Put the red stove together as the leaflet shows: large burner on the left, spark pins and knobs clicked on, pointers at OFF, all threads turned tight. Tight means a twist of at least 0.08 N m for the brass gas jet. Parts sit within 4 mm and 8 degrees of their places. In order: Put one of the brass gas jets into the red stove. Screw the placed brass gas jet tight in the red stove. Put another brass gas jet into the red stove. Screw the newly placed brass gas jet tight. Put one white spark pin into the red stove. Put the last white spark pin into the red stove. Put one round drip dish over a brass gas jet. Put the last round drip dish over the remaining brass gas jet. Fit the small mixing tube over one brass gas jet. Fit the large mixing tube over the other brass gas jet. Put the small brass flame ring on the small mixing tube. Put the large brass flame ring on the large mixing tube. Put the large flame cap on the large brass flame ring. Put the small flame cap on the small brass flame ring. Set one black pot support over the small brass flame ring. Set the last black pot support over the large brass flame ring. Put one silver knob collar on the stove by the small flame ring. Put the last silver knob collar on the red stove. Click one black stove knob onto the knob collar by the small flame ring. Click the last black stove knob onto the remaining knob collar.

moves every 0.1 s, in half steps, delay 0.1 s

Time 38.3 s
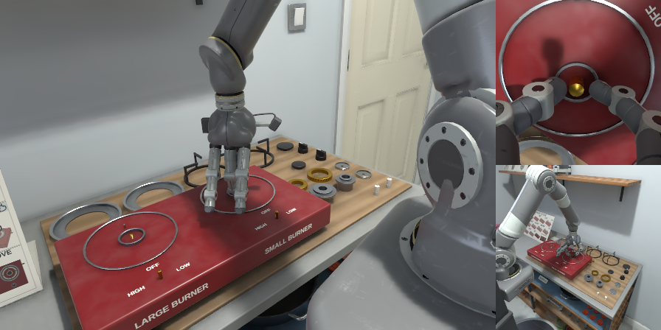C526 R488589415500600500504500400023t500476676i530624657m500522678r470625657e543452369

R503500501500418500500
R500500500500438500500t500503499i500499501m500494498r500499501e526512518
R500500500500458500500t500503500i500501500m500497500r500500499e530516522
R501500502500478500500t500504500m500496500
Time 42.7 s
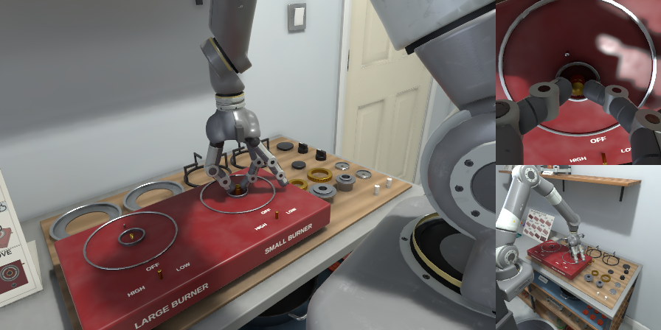C526 R488589415500600500599500515010t500482675i530606672m500514678r470600674e511451349

R500504500500532500500
hold
Rt500513495m500478490
hold
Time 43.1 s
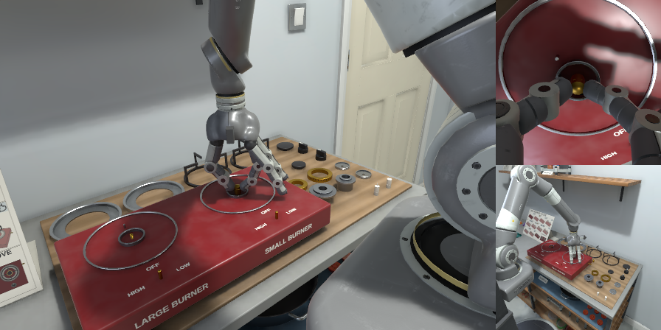C526 R488589415500600500600500495010t500482675i530606672m500515678r470600674e510451348

R500502500t500512496m500480491
R500500500t500505498i500501499m500491496
R501498502t500499500i500501500m500501500
R503498501t500498500m500502500
Rt500499500i500508494m500499500r500511493
Rt500505499i500517487m500491497r500521485
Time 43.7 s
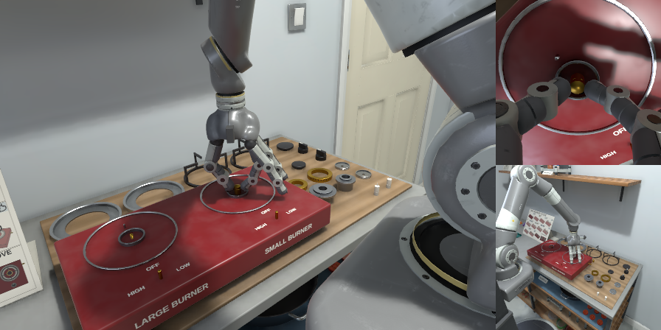C526 R488589415500600500600500495014t500479676i530606671m500516678r470602674e510451348

Rt500510497i500508494m500485495r500513492
Rt500511496i500497501m500485494r500498501
Rt500508497m500490496r500492505
R500502500502502499500t500507498i500492505m500492497r500492505
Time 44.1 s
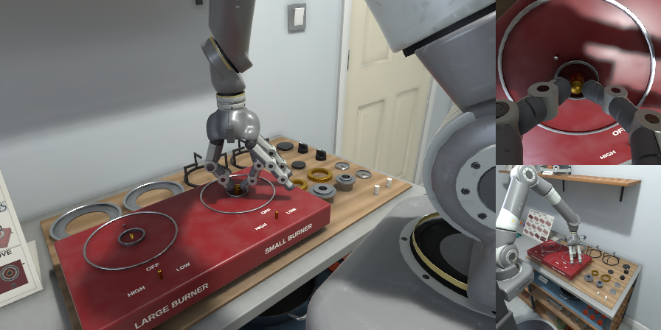C526 R488589415500600500600500495010t500481676i530611667m500514678r470609669e510450348

R500504500502508499500i500492505r500492505
R500504500500522500500i500492505m500490496r500492505
R501504502498540501500t500509497i500492505m500487495r500492504
R503504501500550500500t500510496i500492504m500485494
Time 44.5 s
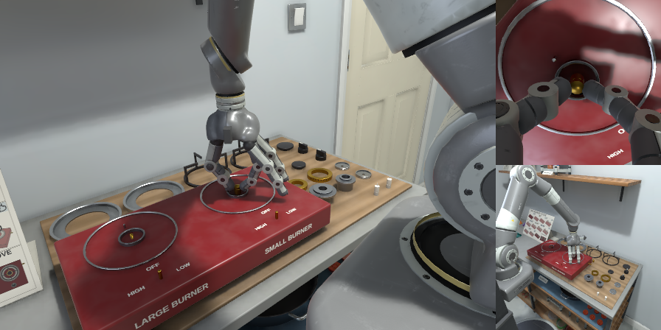C526 R488589415499600500598500478010t500481676i530602673m500514678r470601674e508451347

R502504499499552498500t500512496i500493503m500483493r500497501
R502504499499538498500t500513495i500495502m500481492r500496502
Rt500514494m500480491
hold
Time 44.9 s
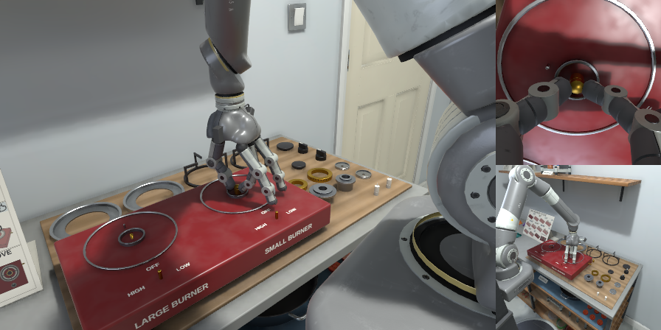C526 R488589415500600500589500454009t500481675i530596676m500514678r470596676e505452345

Ri500499501
Rt500512495m500482492r500499500
R504502503t500506498m500492497
R504498503t500499500i500500499m500501500r500501500
Rt500498500m500502500r500501500
R503496501t500497500i500501499m500503500
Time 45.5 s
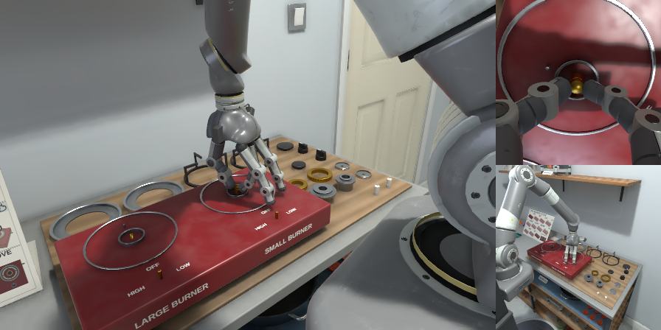C526 R488589415500600500589500454012t500480676i530594676m500515678r470595676e505452345

R503488501t500497500m500503500
R500476500t500493500i500510495m500508500r500511494
R500474509500488500500t500495500i500519490r500517490
R501482522500468500500t500497500i500518490m500506500r500518489
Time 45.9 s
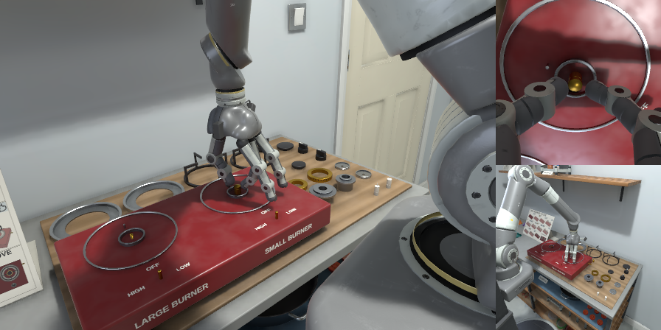C526 R488585416500600500589500455022t500475676i530599673m500520678r470600674e507450344

R502490533500450500500i500518488r500516489
R502496538500438500500i500512491r500513490
R504498537500432500500i500510492r500510492e524504537
R505498534500430500500r500507495e526504536
